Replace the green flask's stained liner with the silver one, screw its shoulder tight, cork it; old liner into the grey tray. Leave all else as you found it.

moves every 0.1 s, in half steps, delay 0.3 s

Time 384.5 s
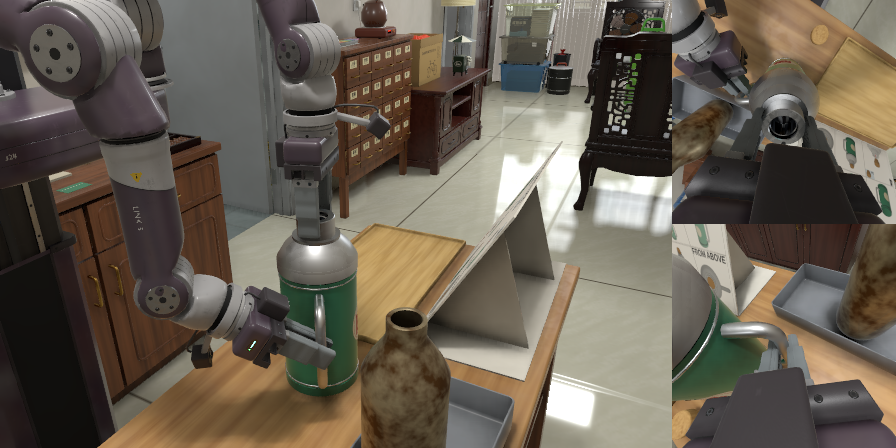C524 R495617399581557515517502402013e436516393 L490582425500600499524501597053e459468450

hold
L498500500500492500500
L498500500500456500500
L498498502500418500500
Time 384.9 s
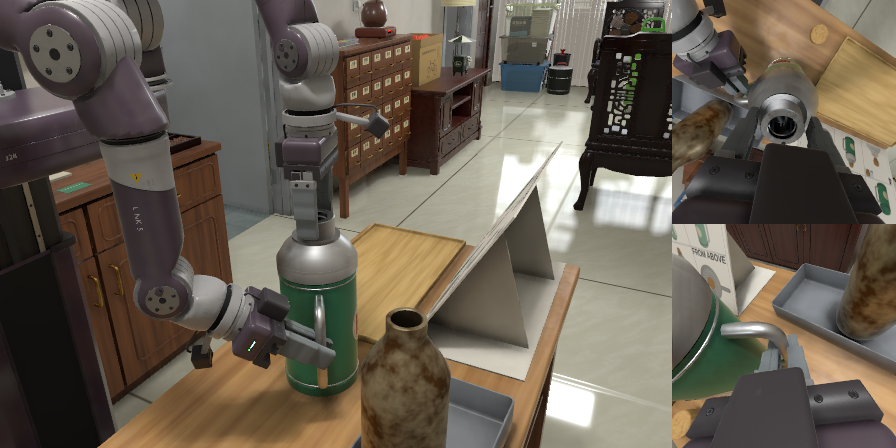C524 R495617398581557515517502402013e436516392 L490582425500600500524500597066e458467450

L498498502500400500500
L498498500500396500500
L498498500498396500500
L498498500498396500500
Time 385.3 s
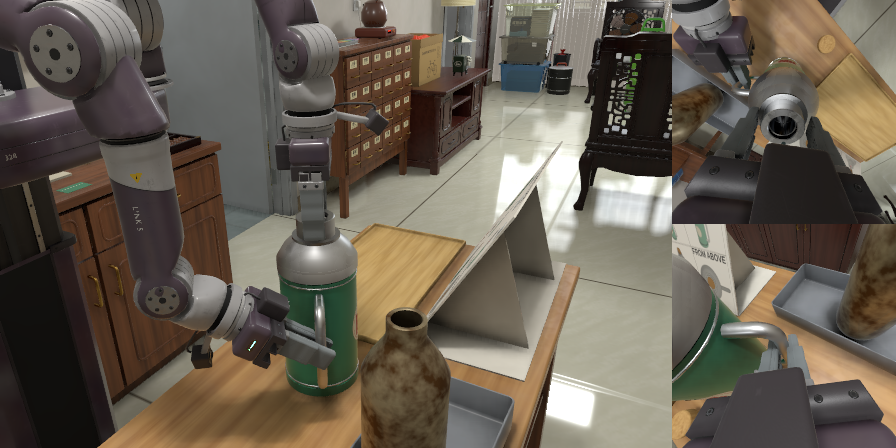C524 R495617398581557515517502402013e436516392 L490582425500600500493500600066e458468450

L498498500500396500500
L498498500500396502500
L498498500498396500500
L498498502498398500500
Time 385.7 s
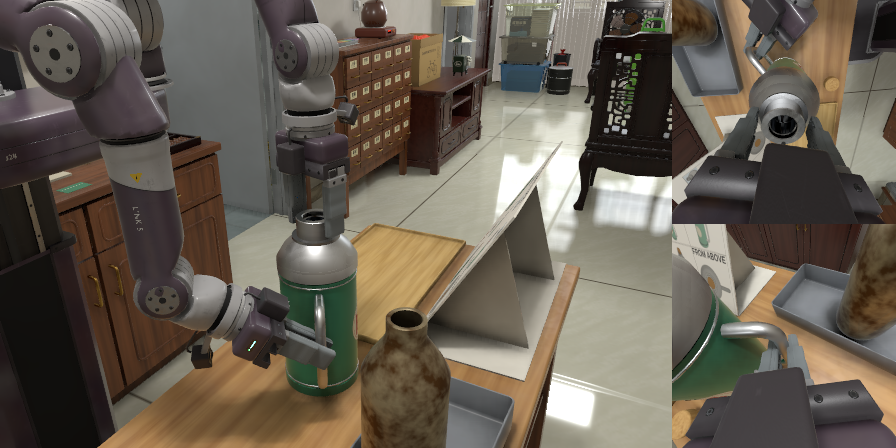C524 R495617398581557515517502402013e436516392 L490582425500600500424500565066e458468450

L498498502500396500500
L498498500500396500500
L498500500498396500500
L498498500498396500500
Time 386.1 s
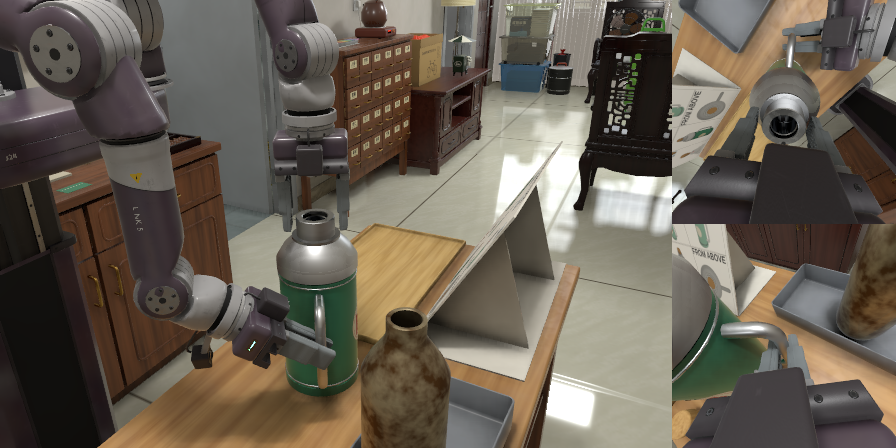C524 R495617398581557515517502402013e436516392 L490582425500600500400500502066e458468450

L498498500500396502500
L498498500500396500500
L498498500498396500500
L498498500498396500500
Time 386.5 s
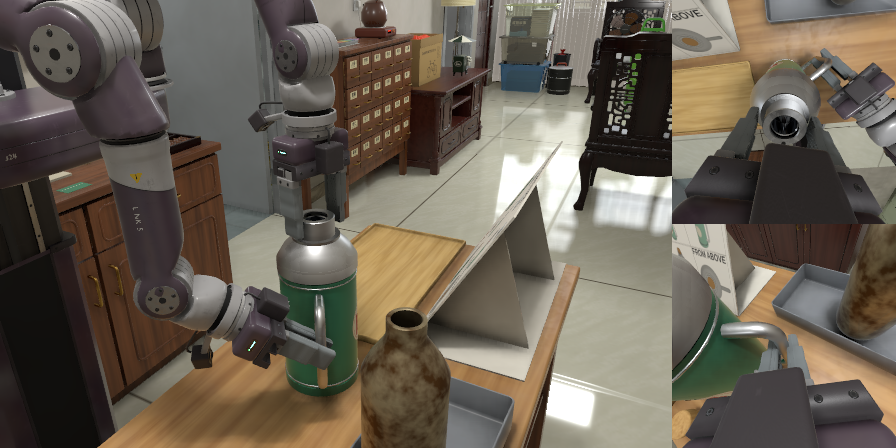C524 R495617398581557515517502402013e436516392 L490582425500600500435500424066e458468450

L498498502500396500500
L498500502500396500500
L498498500498398500500
L498498500498402500500
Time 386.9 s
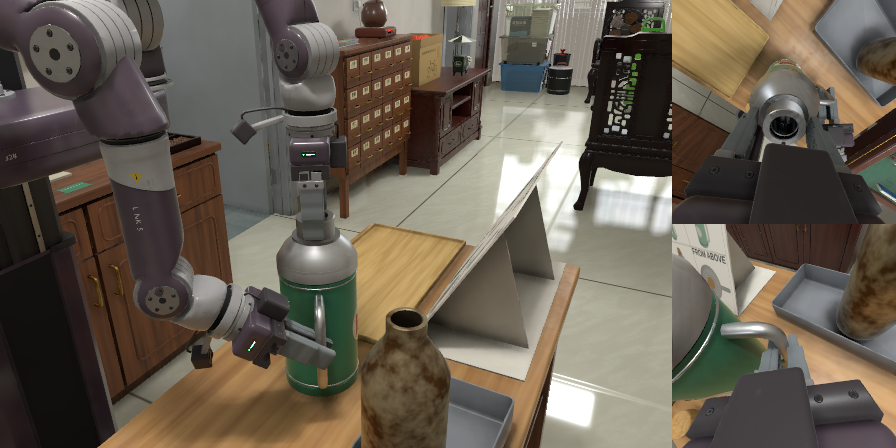C524 R495617398581557515517502402013e436516392 L490582425500600500508500400066e458468450

L498498500500426500500
L498500500500456500500
L498498500500480498500
L498498502500494498500
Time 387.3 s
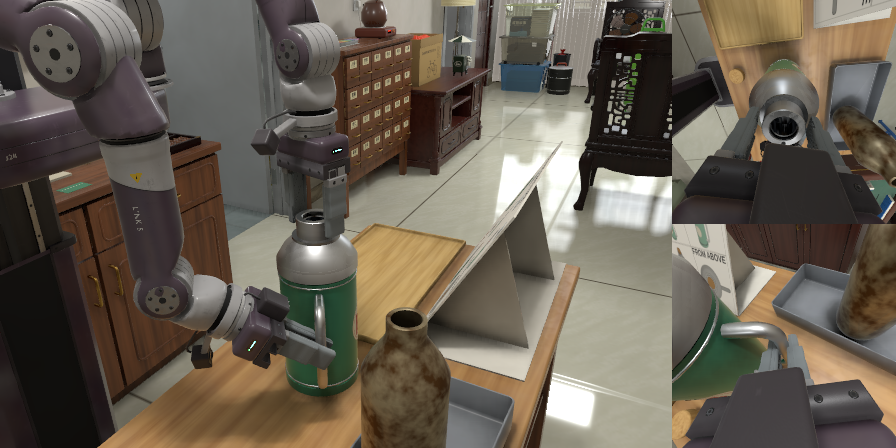C524 R495617398581557515517502402013e436516392 L490582425500600500575500434066e458468450

hold
L498498500500500500460
L498498500500500500460
L498500500500500500460
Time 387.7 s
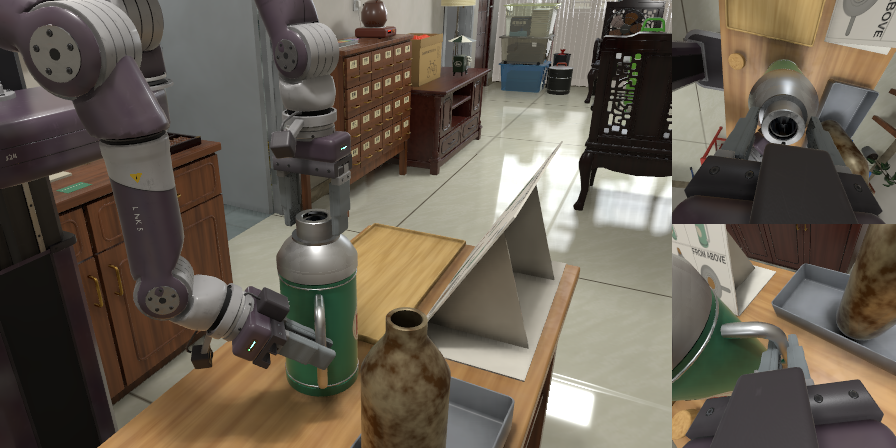C524 R495617398581557515517502402013e436516392 L491582425500600500587500451066e458468450

L498500500500500500490
L498500500500508500490
L498500502500544500490
L498500502500582500500
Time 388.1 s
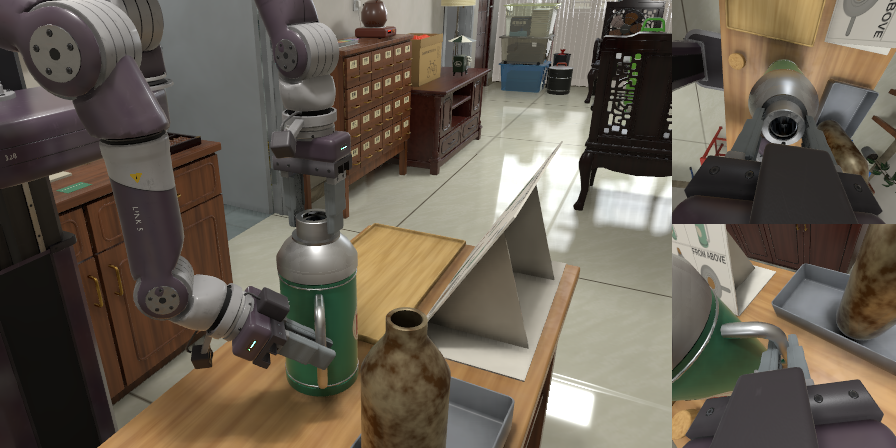C524 R495617398581557515517502402013e436516392 L491582425500600500587500451052e458468450

L498500502500600500500
L498500500502604500500
L496500502502604500500
L496500502502602500500
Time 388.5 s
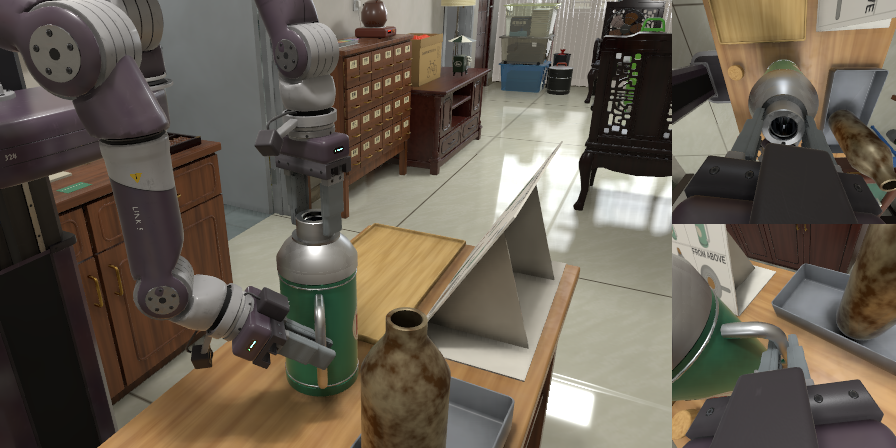C524 R495617398581557515517502402013e436516393 L491582425500600500567500426052e458468450

L496500502502604500500
L498500502504604500500
L498500504504602500500
L498500504504604498500
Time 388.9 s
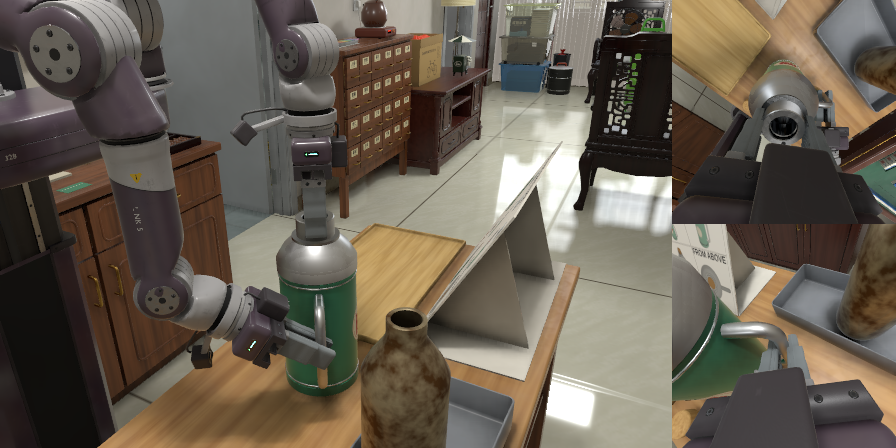C524 R495617398581557515518502402013e436516393 L491582425500600499495499400052e458468451

L498500504504604498500
L498500504504604498500
L498500504504602496500
L498500504504604496500
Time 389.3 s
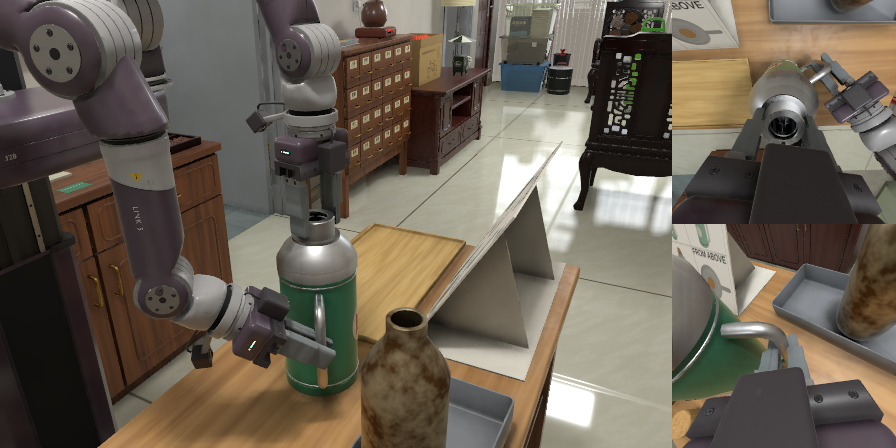C524 R495617399581557515518502402013e436516393 L490582424499600499426499433052e458468451

L500500504504604496500
L500500504504604496500
L500500504502604496500
L500500504502604496500
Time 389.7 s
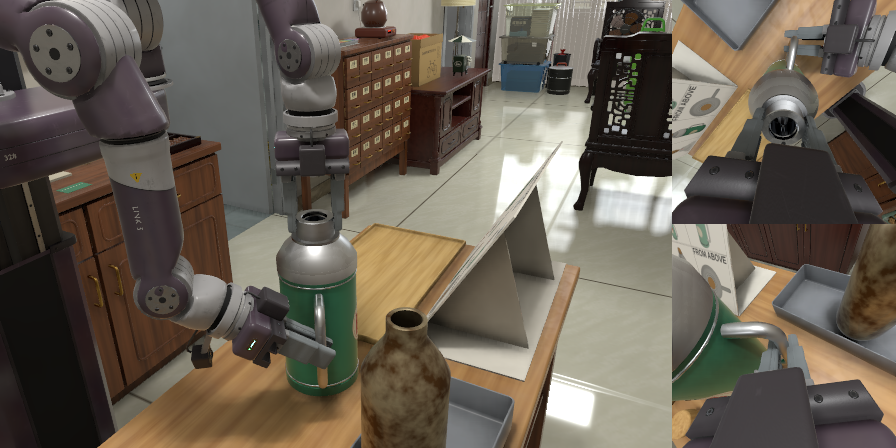C524 R495617399581557515518502402013e436516393 L490582425499600499400499504052e459468451

L500500502502604496500
L500500502502604496500
L502500502500604496500
L502500502500600496500
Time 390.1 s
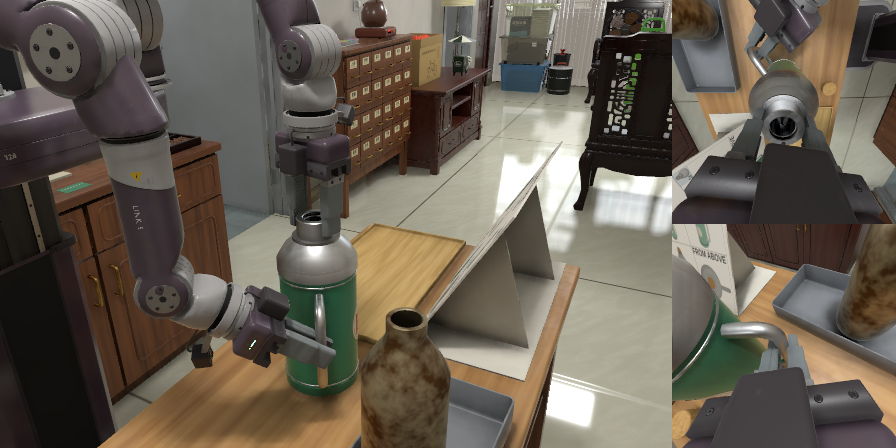C524 R495616399581557515518501402013e436516393 L490582425498600500433499574052e459468451

L502500502500574496500
L496500502500550498500
L494500502500530500500
hold
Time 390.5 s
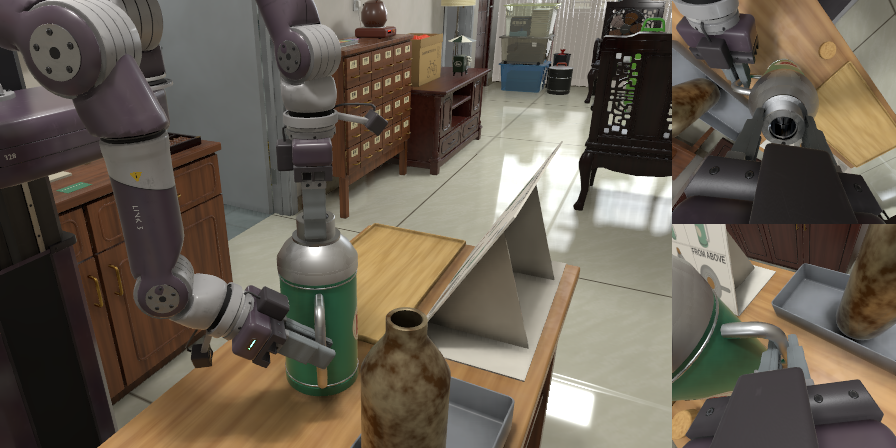C524 R495617399581557515517502401014e436516393 L491582425500600500501500600052e459468450

hold
L498500502500506502524
hold
L498498500500504500500
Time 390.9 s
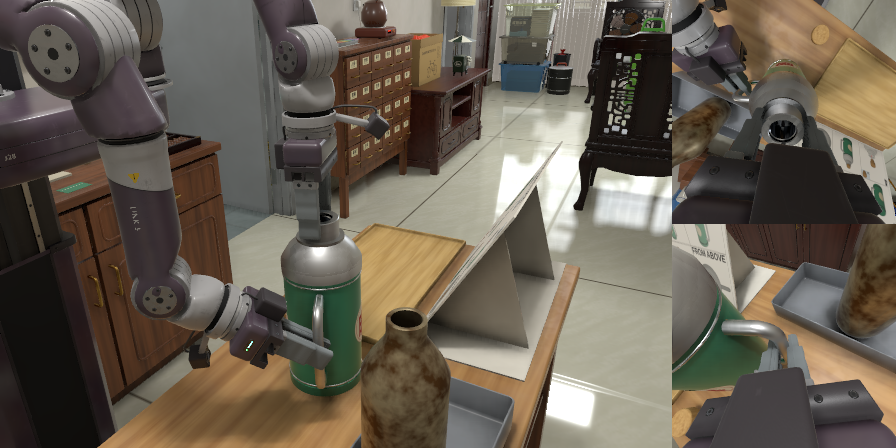C524 R494617398581557515517502401013e436516392 L490583425501600500521500598053e458468450

hold
L498494500
L498474502
L496454502
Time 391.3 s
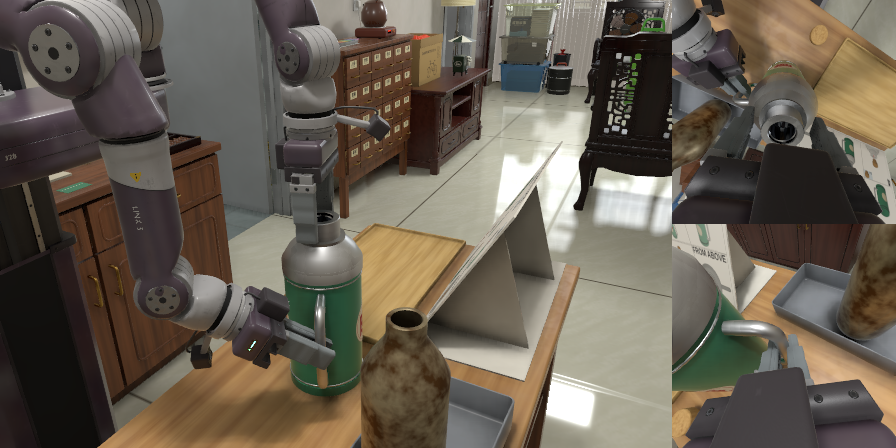C524 R495617398580557516518502402013e436516392 L490583425500600500523500597077e458468450

L491450507500492500500
L479458518500484500500
L459476535500476500500
L440498551500470500497
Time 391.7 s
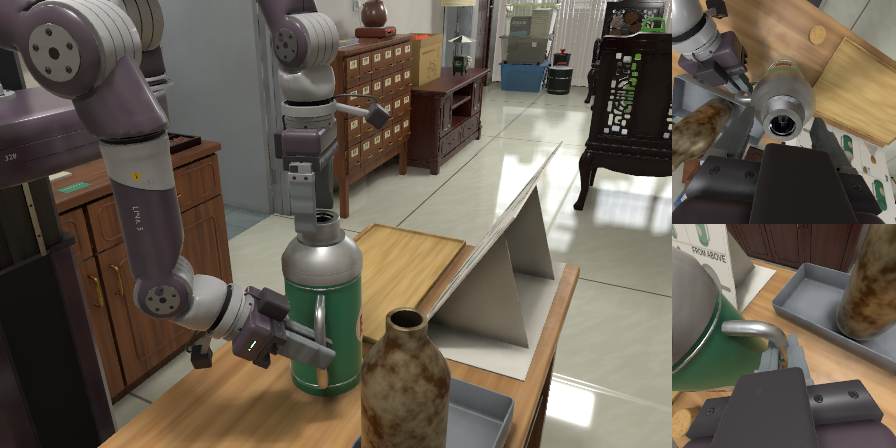C524 R495617398580557516518502402013e436516392 L490578425500600500524500597077e456465452

L432516558500466502500
L432530558500464502500
L438548551500464502500
L447564542502464500500
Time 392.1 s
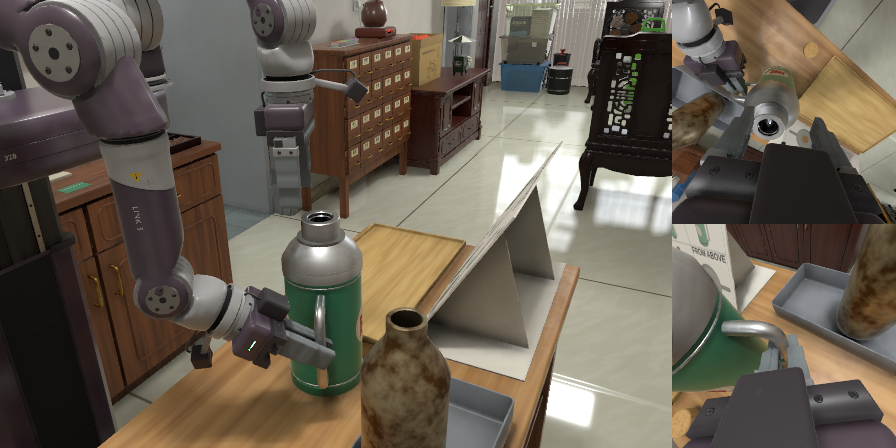C524 R495617398580557516518502402013e436516392 L484572430501600500510500599077e450458457

L459578533502466500500
L468586525500466500497
L477592518500464500500
L485592513500464500497
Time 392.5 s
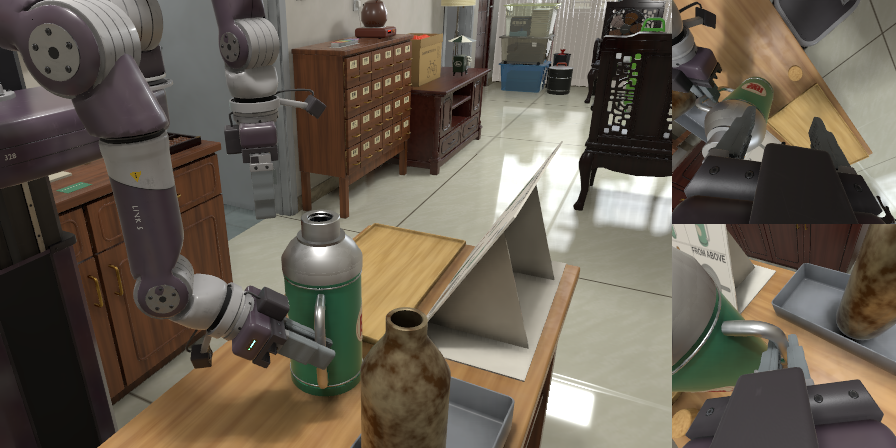C524 R495617398580557515518502402013e436516392 L470581442500600500483500599074e450460458

L491594507498464500500
L496594502500466498500
L498592500500466498500
L500588500500468498500
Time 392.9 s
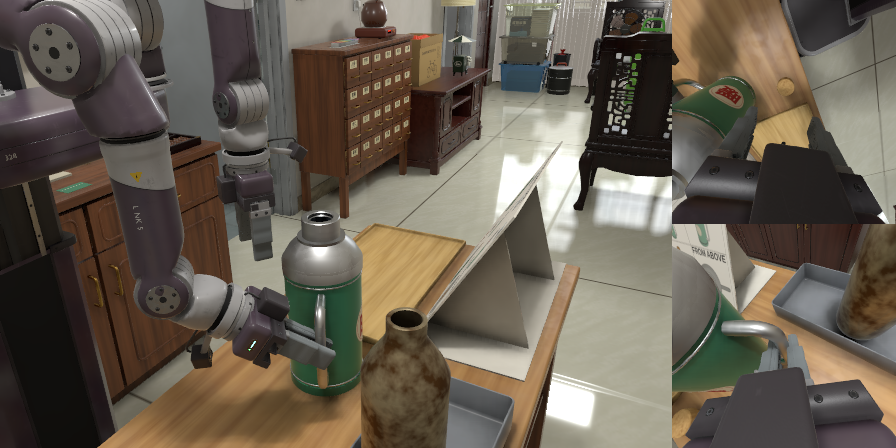C524 R495617398580557516518502402013e436516392 L464603447499600501454499589069e457476453

L500568500498474498500
L500544500498482498500
L500522500
Le438514547
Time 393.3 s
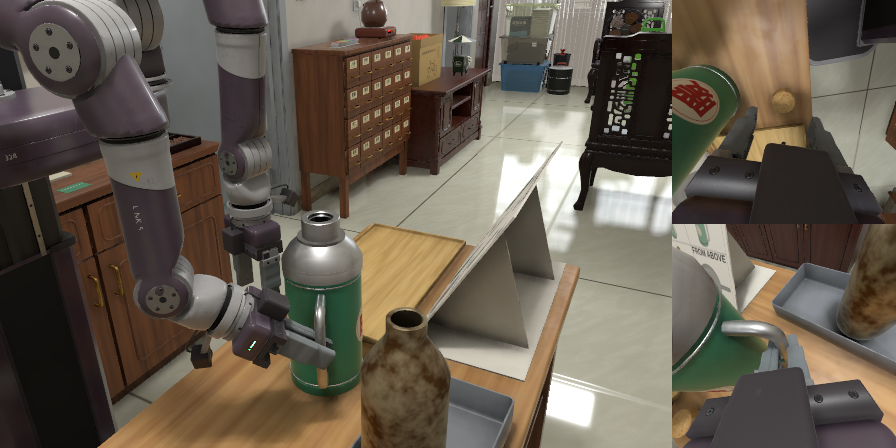C524 R495617398580557516518502402013e436516392 L464623448499600501433499574069e462496448

Le438508549
Le455506538
hold
hold
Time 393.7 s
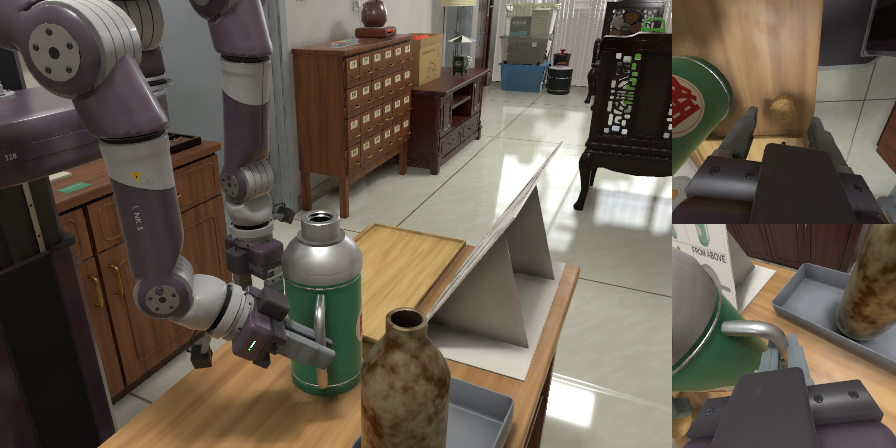C524 R495617398580557516518502402013e436516392 L464630448500600500427500568069e463502448

L498518500
L500538500500498500500
L500540500
L498530500
L498516500
hold
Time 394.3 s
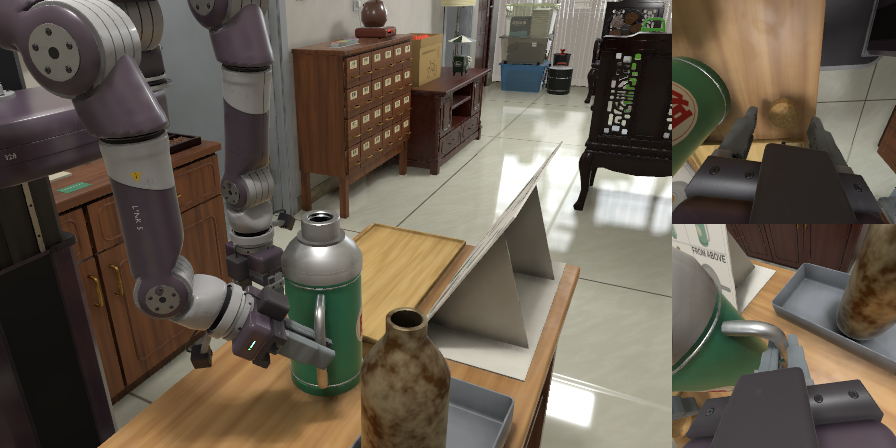C524 R495617398580557516518502402013e436516392 L464634448500600500427500568069e464506447

hold
L498498500500500500460
L498498500500500500460
L500498500500500500460
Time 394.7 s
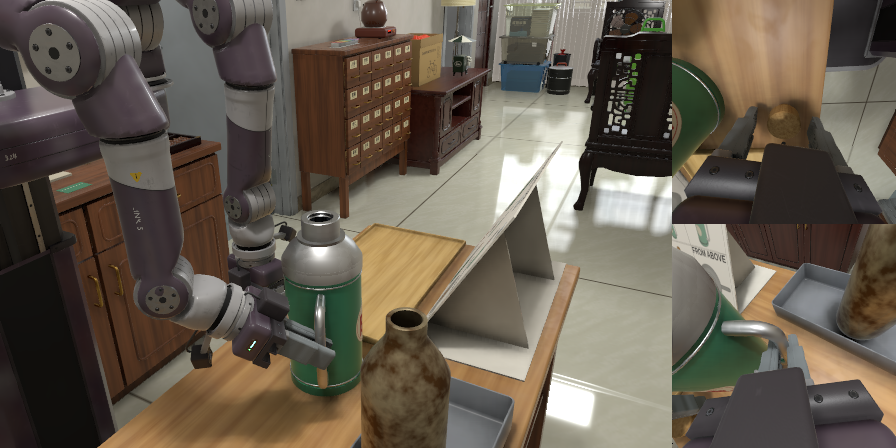C524 R495617398580557516518502402013e436516392 L464638447500600500427500568069e464511447

L500498500500500500490
L498494500500500500490
L498472502500496500490
L498446502500490500500
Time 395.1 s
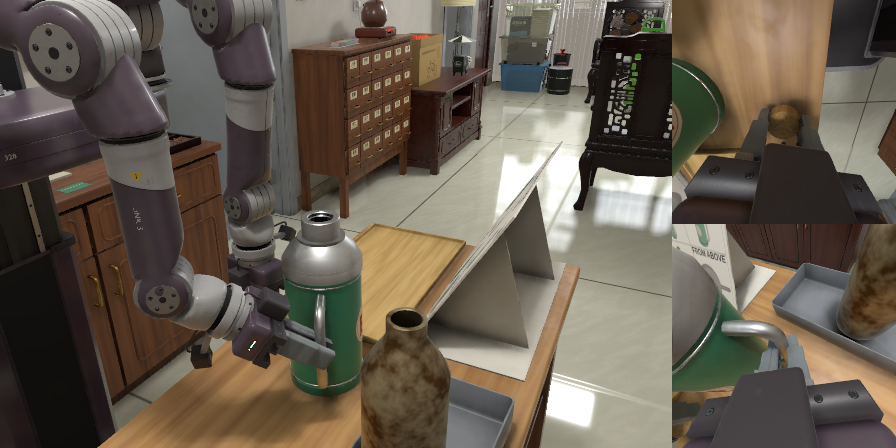C524 R495617398580557516518502402013e436516392 L464638447500600500427500568039e464511447

L498422500500478500500
L498408500500468500500
L498402502500464502500
L496400502500464502500
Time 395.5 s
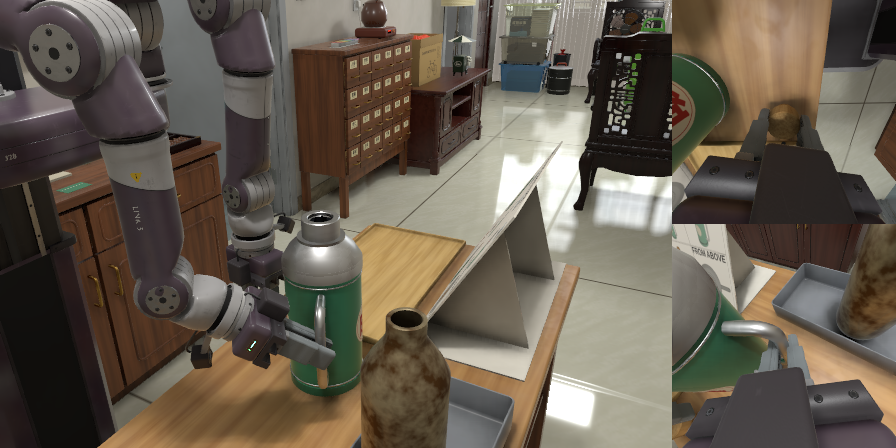C524 R495617398580557516518502402013e436516392 L464634447500600500425500566039e464505447

L498398502500462502500
L498400500500462502500
L498398500500462502500
L500398498502464502500
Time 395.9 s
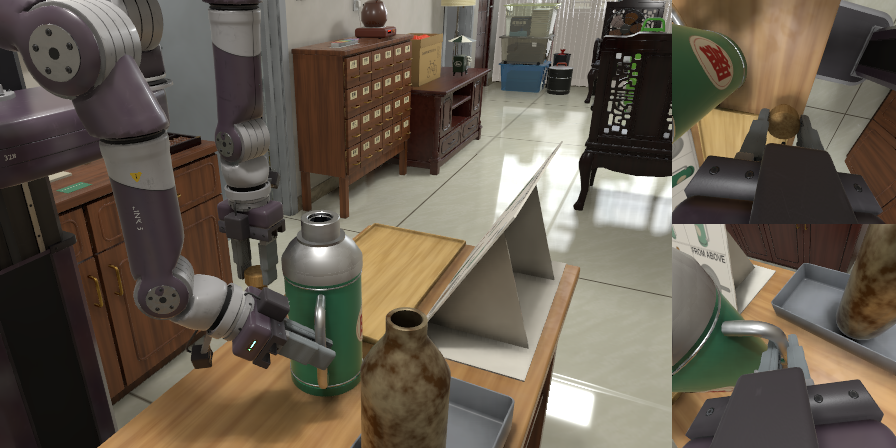C524 R495617398581557515517502402013e436516392 L464614447501600500412501547039e459484451

L507402493502464502500
L517404487500462502500
L530412476500462502500
L545422462500462502500
